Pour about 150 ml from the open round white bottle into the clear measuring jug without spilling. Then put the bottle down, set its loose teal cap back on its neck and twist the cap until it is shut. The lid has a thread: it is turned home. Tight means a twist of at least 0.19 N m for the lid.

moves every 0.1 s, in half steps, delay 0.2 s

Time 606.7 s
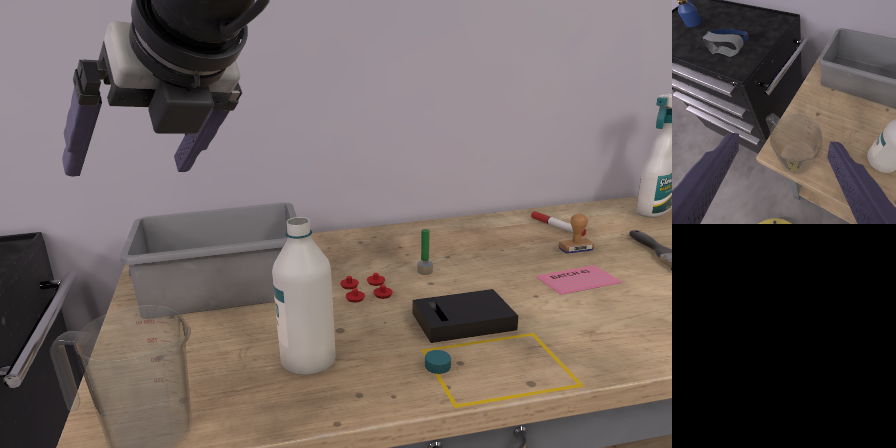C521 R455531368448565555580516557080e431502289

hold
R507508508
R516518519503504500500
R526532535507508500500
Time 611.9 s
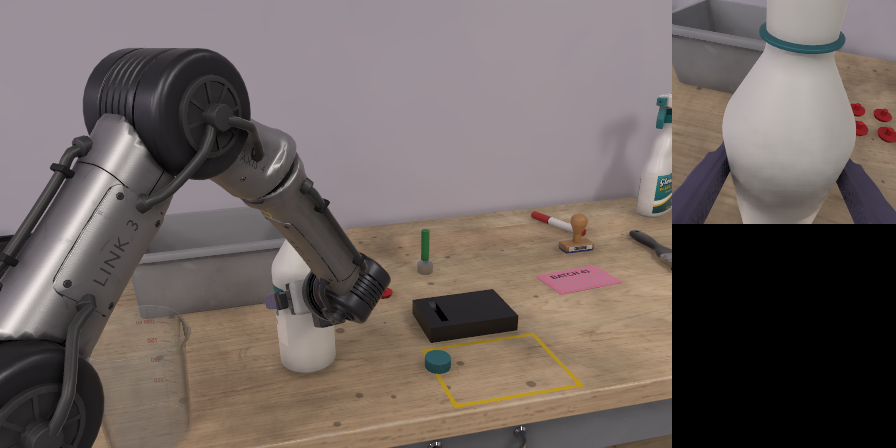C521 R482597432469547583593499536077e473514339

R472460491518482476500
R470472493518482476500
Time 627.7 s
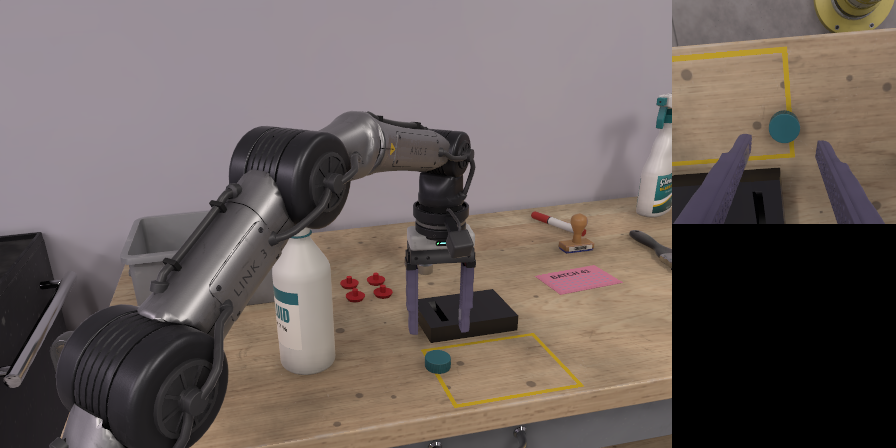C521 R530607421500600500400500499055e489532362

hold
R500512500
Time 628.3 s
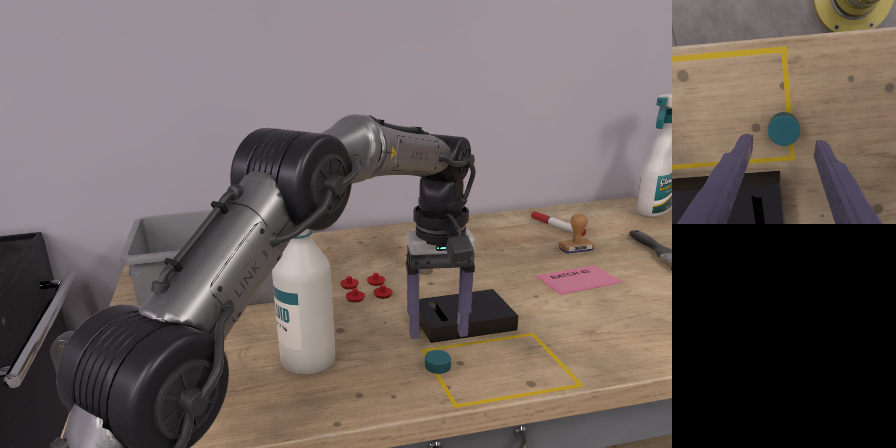C521 R530610421500600499400500499055e490533362

R500532500
R500526500
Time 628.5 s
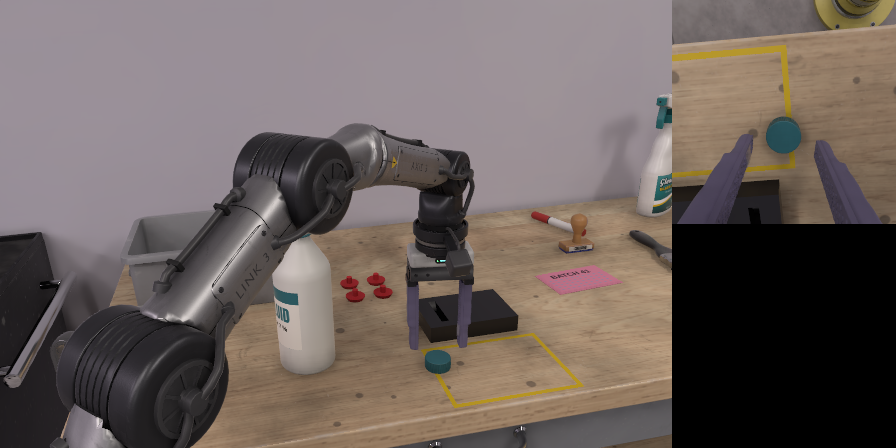C521 R530614420500600499400500499055e490534362

R500518500
R500510500
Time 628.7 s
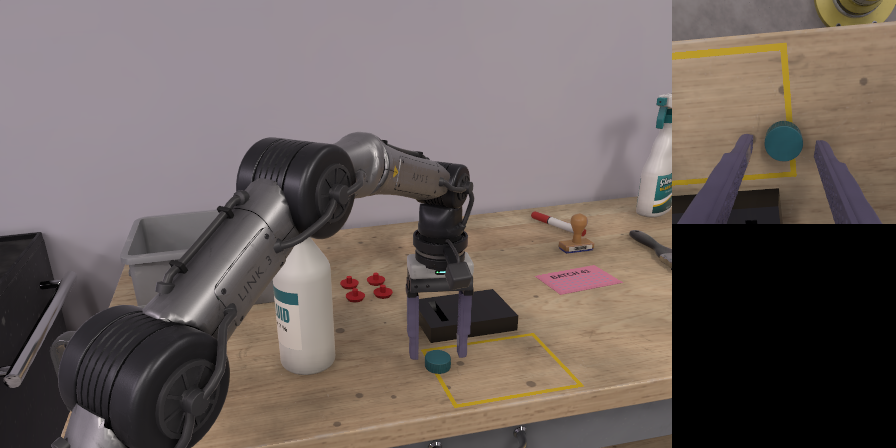C521 R530618420500600499400500499055e490535363

hold
hold
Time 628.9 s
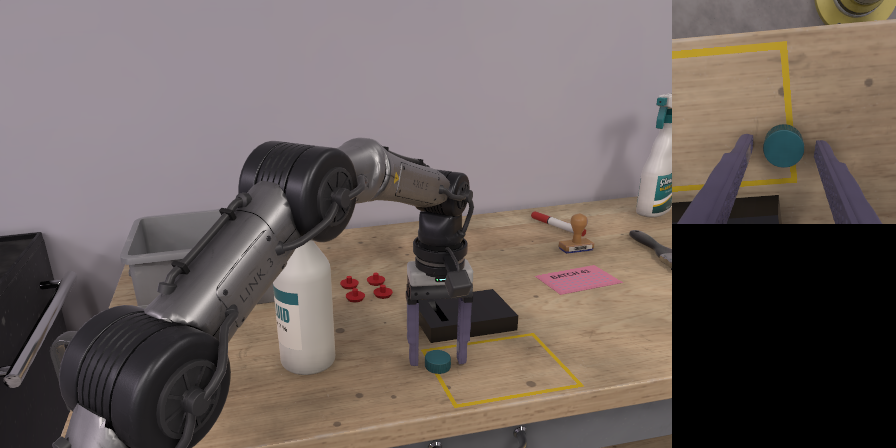C521 R530620420500600499400500499055e491536363

R500498500500500500469
hold
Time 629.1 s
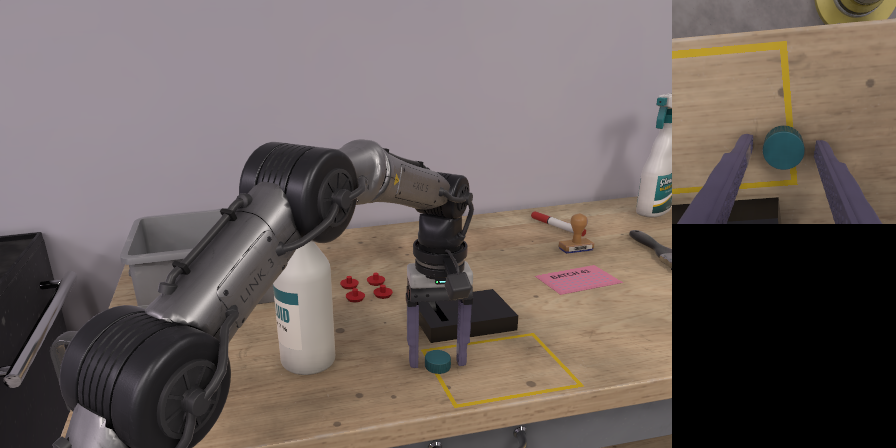C521 R530621420500600499400500499055e491536363

hold
hold
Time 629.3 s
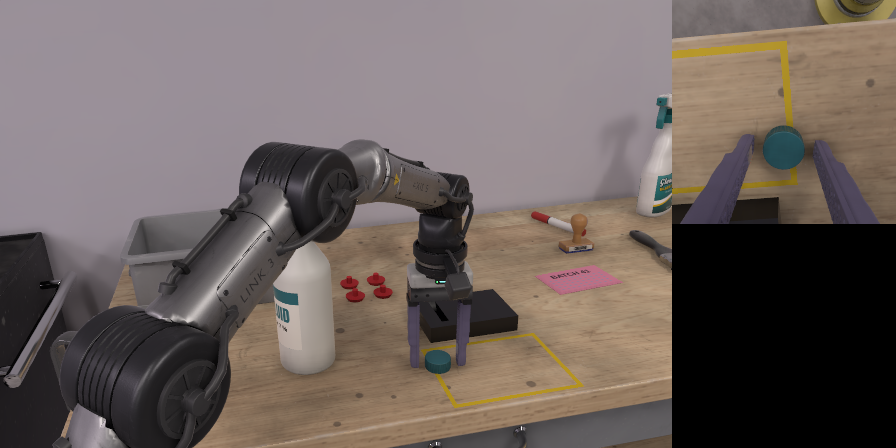C521 R530621420500600499400500499046e491536363

hold
hold
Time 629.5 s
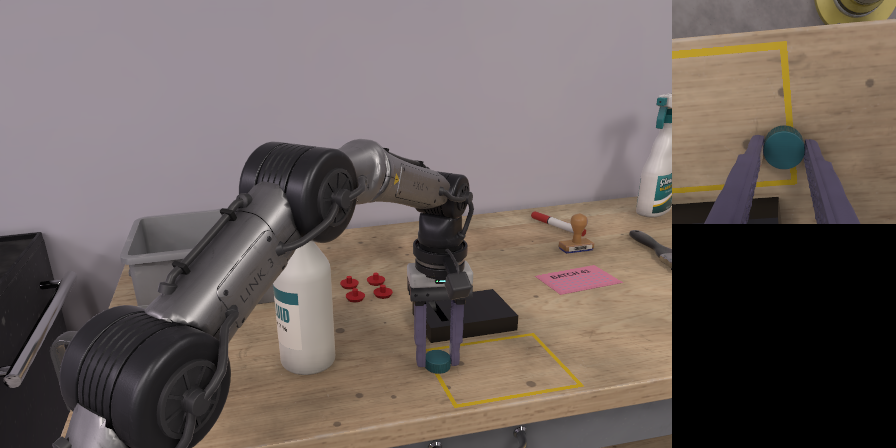C521 R530620420500600499400500499035e491536363

R500486500
R498468499500494500500
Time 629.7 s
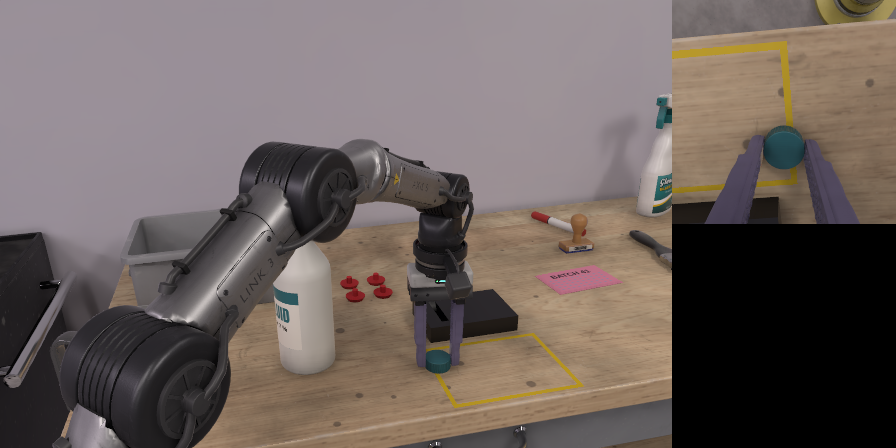C521 R530620420500600499400500499035e491536363

R492456497500476500500
R486456495500458500500
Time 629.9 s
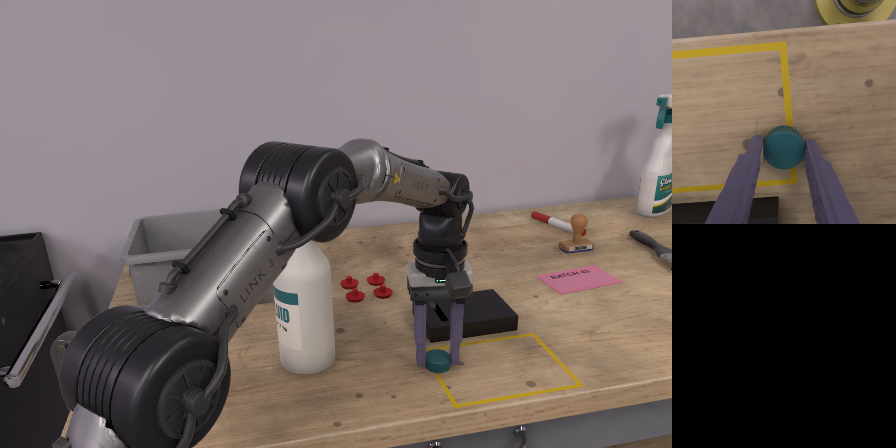C521 R530619420500600499400500499035e491536363

R480456493500442500500
R478460493500432500500
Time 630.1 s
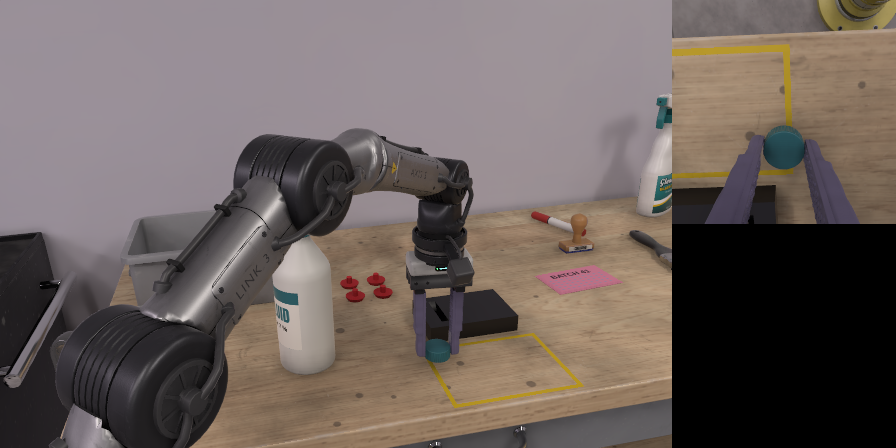C521 R530615420500600500400500491035e490534362

R476460492500428500500
R476460492500426500500
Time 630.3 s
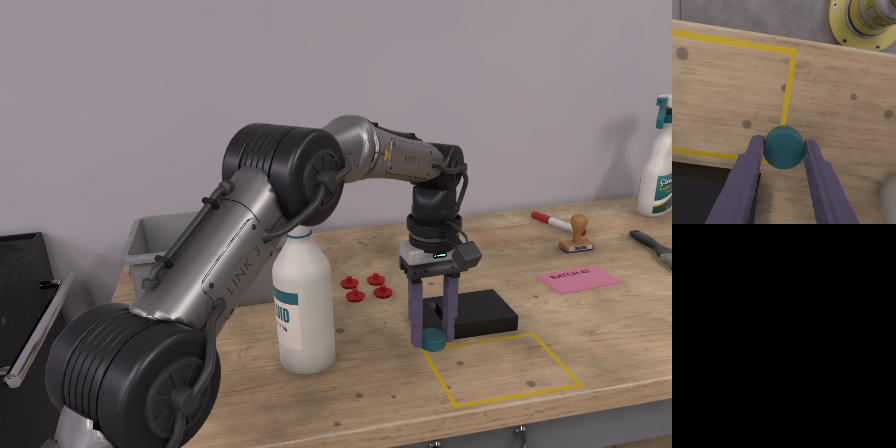C521 R527610419500600500405500470035e488531361

R475460494500426500500
R472458494499426502500
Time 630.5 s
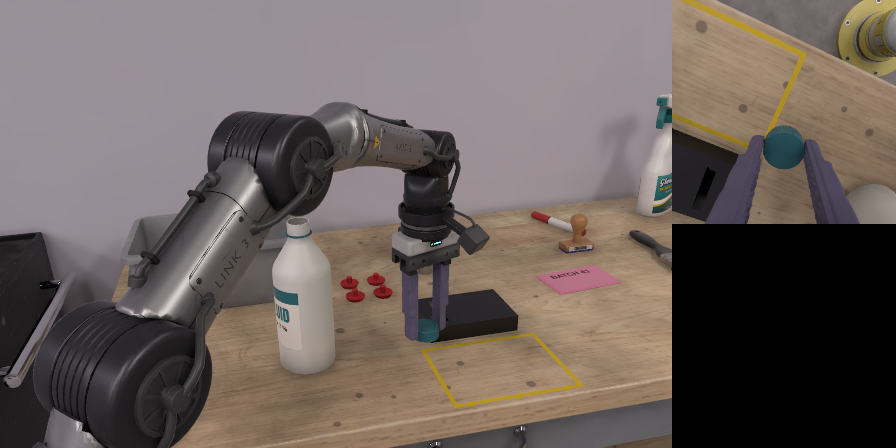C521 R525605418500600500416500445035e486528359

R464448501499428502500
R456436509500432500500
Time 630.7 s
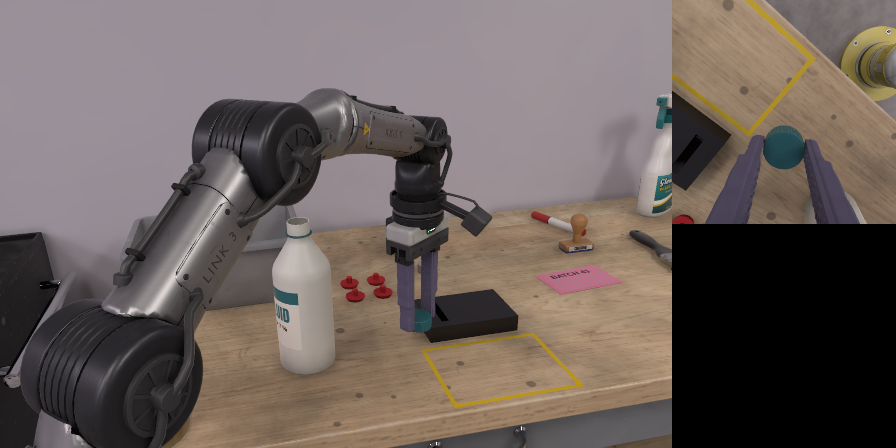C521 R522601418500600500435500424035e483525357

R449428514500432500500
R446424515500432500500
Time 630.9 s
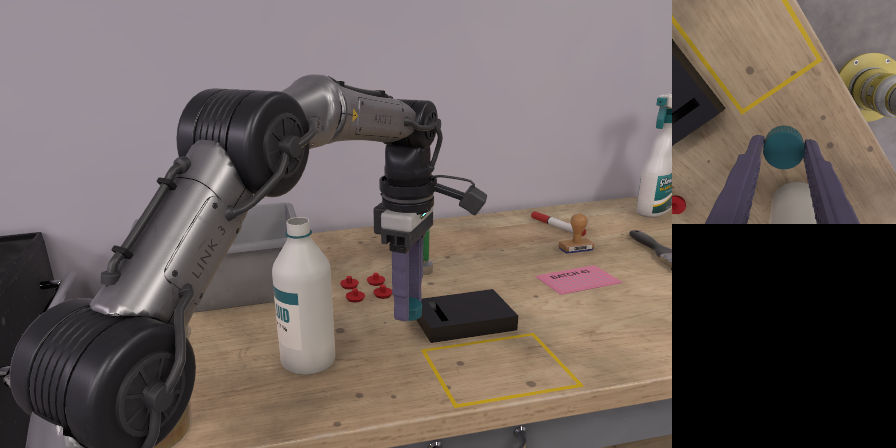C521 R518595418500600500458500409035e481523356

R445424516500434500500
R446424519499434502500
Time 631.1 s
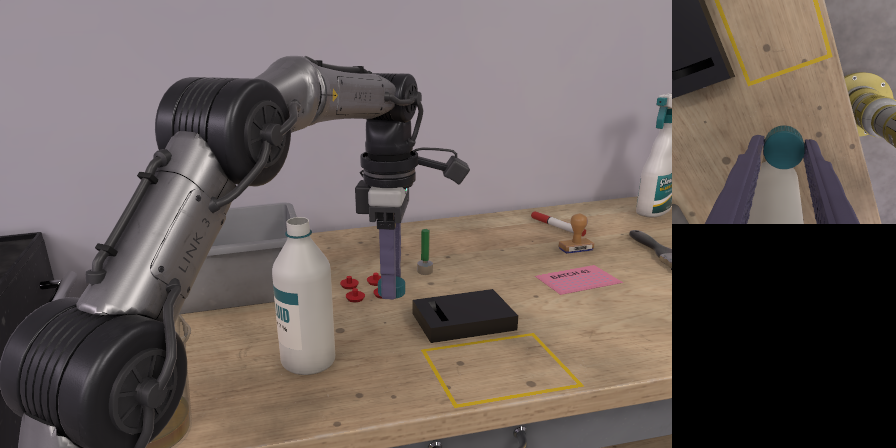C521 R513587419500600500483500401035e478521355

R445424516499434502500
R445426516500434500500
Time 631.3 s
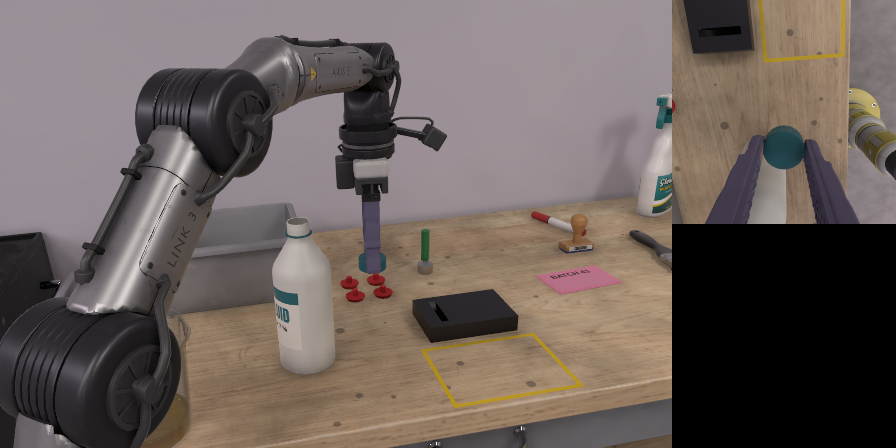C521 R507579421501600500508500400035e475519355

R445438516500434500500
R445456516499434502500
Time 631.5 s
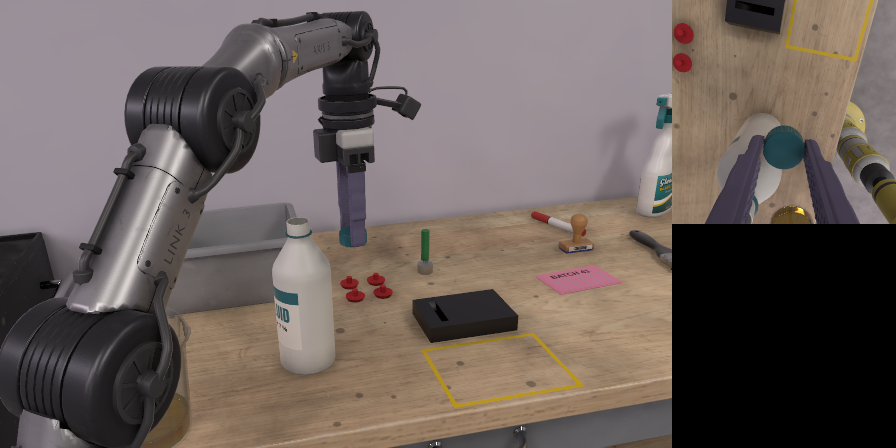C521 R501570423500600500533500406035e472519357

R448482513499438502500
R453504510502448501500
